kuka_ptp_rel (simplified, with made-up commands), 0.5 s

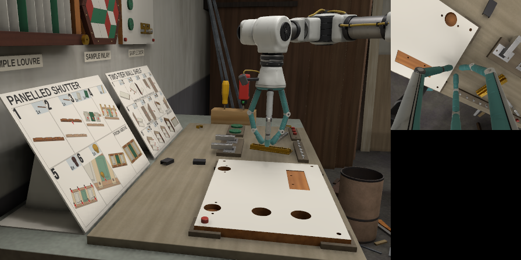R joints 94 81 -96 110 -91 87 -34, 419 -381 96, 1 0 -100, -45 -89 -1, 19, tips 0 -16 199, 14 8 199, -14 8 199. Torso joints 378. Base. Camera 890 503 360, -28 -93 -23, -96 29 1

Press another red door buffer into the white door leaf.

PTP_REL {A1 -0.83, A2 17.65, A3 2.07, A4 3.19, A5 -0.37, A6 1.33, A7 -14.44}
GRIP(19.1)
SET_torso({t1 -3.9})
